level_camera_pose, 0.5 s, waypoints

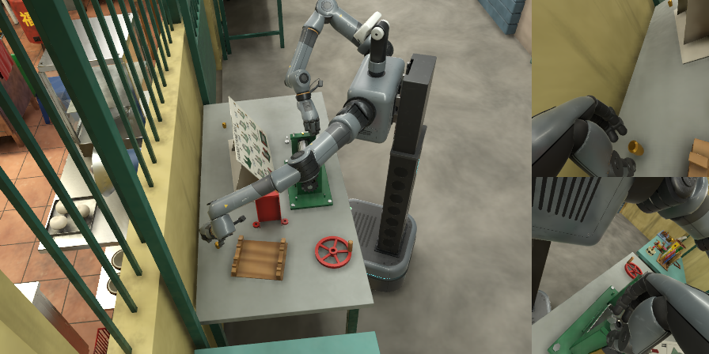R 80 1332 1505, 0 100 0, 25 0 -97, 22, tips 17 27 124, 25 67 125, 6 66 124, -13 40 65. L -330 1488 1070, -1 100 0, 72 1 -69, 34, tips 17 -21 123, 26 -72 125, 6 -72 125, -13 -40 66. Base. Camera 1547, -7 73 68, 100 9 0
R520833626500600500525500403022t500500500i500500500m500500500r500500500 L418872517499600500572501431034t500500500i500500500m500500500r500500500 B500500500

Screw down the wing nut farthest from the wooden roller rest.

R526832620499600500525500403042t500490500i501510500m500510500r500500501 Lm500499500r500501500
